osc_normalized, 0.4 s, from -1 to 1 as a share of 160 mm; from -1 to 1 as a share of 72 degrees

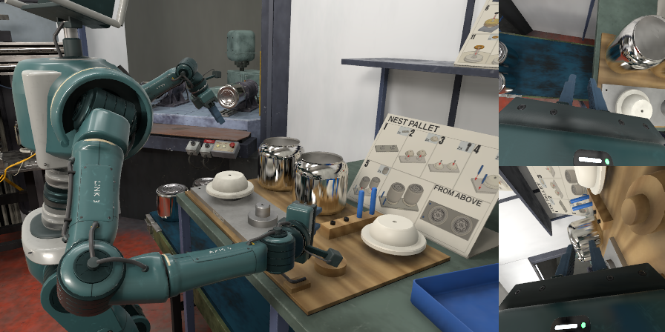R 444 -369 118, 82 55 -11, -10 -5 -99, 27. L 502 270 218, 52 -6 -85, -11 -99 1, 24. Base. Camera -56 -995 497, 45 84 -31, 88 -47 0

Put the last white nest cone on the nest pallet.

[0.314, -0.455, -0.048, -0.068, 0.131, -0.176, 0.51, 0.000, 0.000, 0.000, 0.000, 0.000, 0.000, 0.57, 0.000, 0.000, 0.000]
